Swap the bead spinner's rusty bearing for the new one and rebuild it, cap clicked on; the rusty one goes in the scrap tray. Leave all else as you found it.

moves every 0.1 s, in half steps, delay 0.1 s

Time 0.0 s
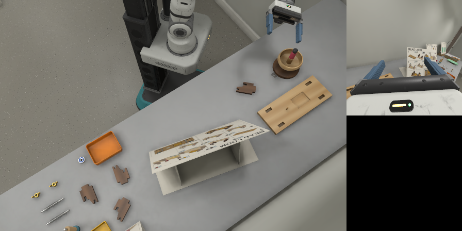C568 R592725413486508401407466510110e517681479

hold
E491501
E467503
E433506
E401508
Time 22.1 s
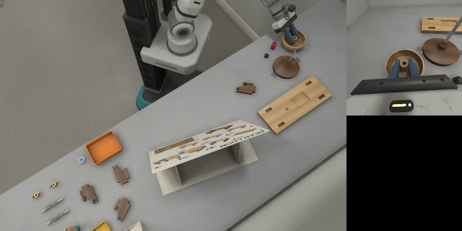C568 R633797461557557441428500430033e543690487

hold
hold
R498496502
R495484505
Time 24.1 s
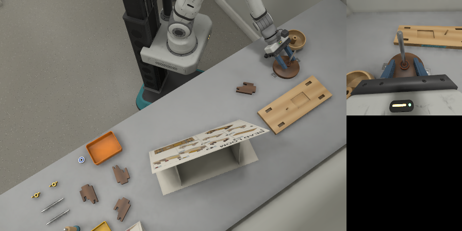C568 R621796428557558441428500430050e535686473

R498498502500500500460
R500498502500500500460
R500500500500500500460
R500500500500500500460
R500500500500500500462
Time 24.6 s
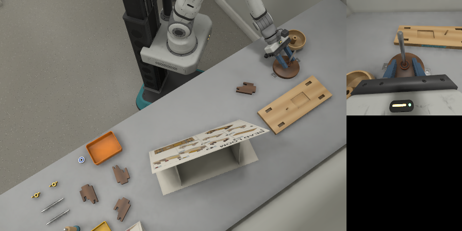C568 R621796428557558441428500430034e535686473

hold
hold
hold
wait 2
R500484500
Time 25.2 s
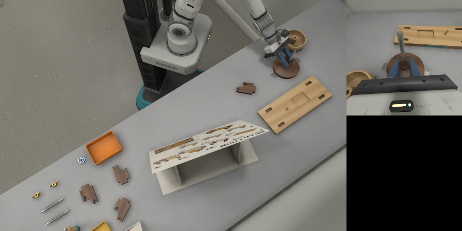C568 R621796428557558441428500430026e535686473

R500466500
R500444500
R500428500
R500418500
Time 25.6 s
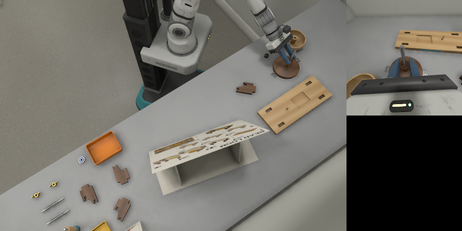C568 R621787428557558441428500430026e529684474

R498416500
R498420500
R494422497500502500500
R474430482498510500500
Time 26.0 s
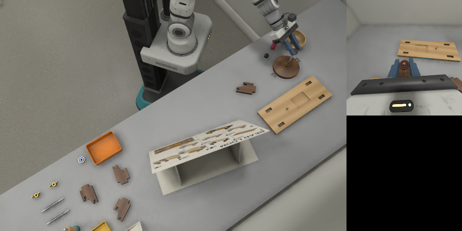C568 R620768428557558441428500431026e513680478

R447444464498518498500
R423468446500524498500
R410488438500526500500
R404498437500528500500
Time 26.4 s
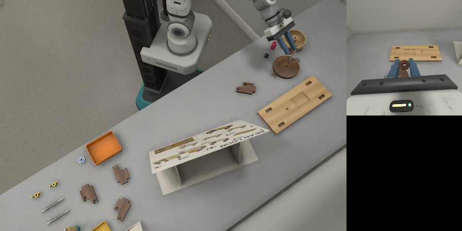C568 R608760419549557434419501441026e503679479

R402504437500528500500
R402508437500526500500
R402512439500526502500
R402512441502526502500
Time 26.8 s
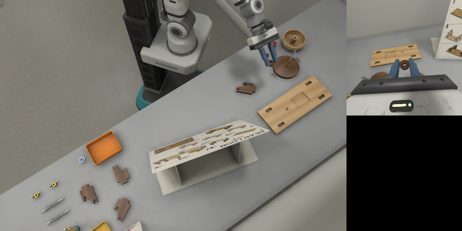C568 R584761404534557425409501459026e493680483

R402512441502526502500
R402512441500528500500
R402514441500528500500
R401512443500526502500
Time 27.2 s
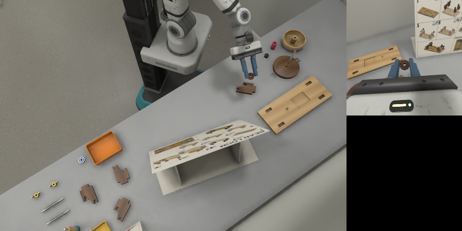C568 R566763393521558421403502476026e491680486

R399514445502526502500
R399514447502528502500
R399514447500528502500
R396514448500528502500
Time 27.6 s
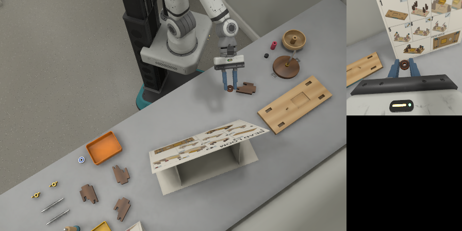C568 R544766382505559420400501495026e492680489

R394514452502526502500
R394514454502526502500
R396514454500528500500
R395516456500528500500
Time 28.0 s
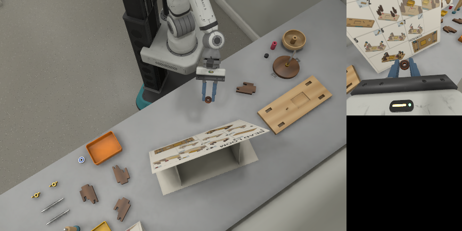C568 R519769370487560421401500517026e497679485

R395516458502526502500
R393516460502526502500
R393516460502526502500
R393516460500526502500
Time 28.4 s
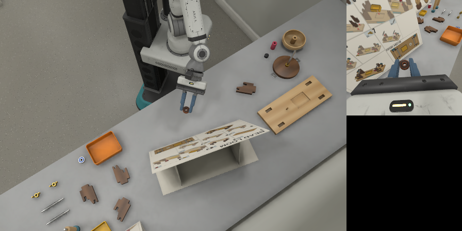C568 R496773362472561426406499535026e500679477

R394516462500526500500
R394518462500526500500
R394518464500524502500
R392520464500524502500
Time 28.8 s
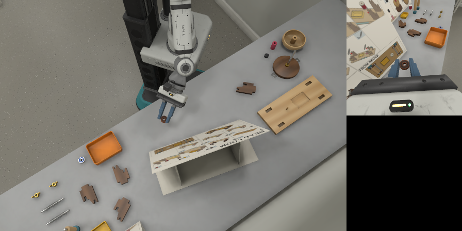C568 R476776355460561432413499550026e499680468

R394520464500524502500
R394520466500524502500
R394522466498524502500
R394522468498524502500
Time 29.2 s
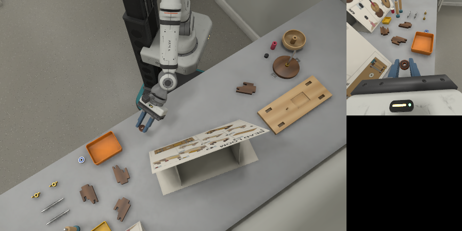C568 R450781347447560441425499566026e494684451

R394524468498522502500
R395524470498522502500
R395526470498522502500
R397526471498522502500
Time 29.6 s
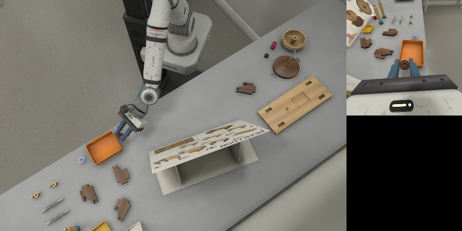C568 R428786341437559450437499578026e485690437

R403524473498520502500
R426518479498514502500
R453512487498510502500
R479506495
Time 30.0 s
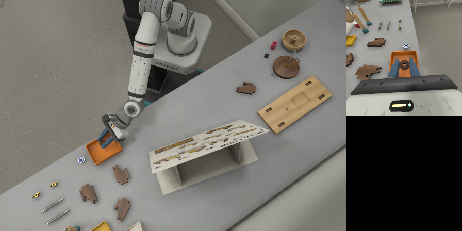C568 R412789337432558456446500584026e479695430

hold
hold
hold
hold
R501512496
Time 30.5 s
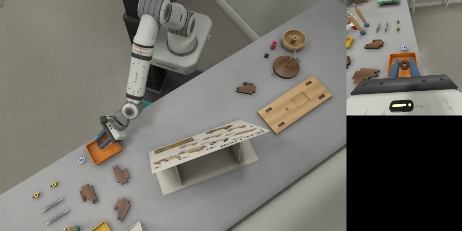C568 R411790336431558457447500585026e478697428

R499526492
R498542488
R496548485
R498540490
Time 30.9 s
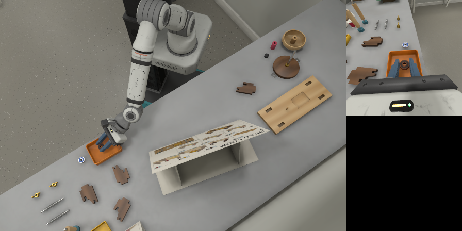C568 R410798334431558457447500585026e476701423

R499526494
R500516500
R500512500
hold
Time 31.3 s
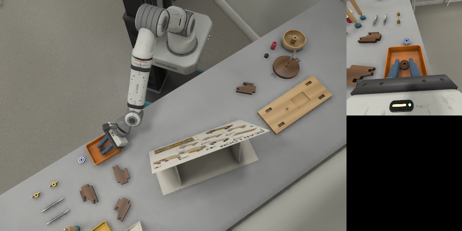C568 R410802333431558457447500585026e475703420

hold
R500504500500500500516
hold
hold
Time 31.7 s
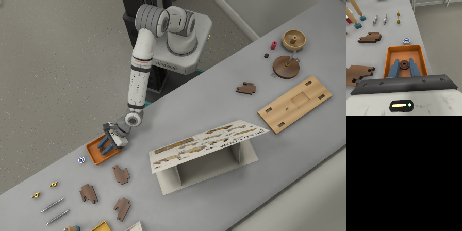C568 R410802333431557457447500585029e475703420

hold
hold
hold
R502498500
R504488503
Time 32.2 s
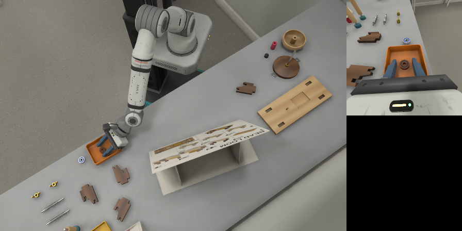C568 R410803333431557457447500585042e475703420

R504472503502500498500
R488454498505500495500
R467446489508502489508
R444468480511502481500
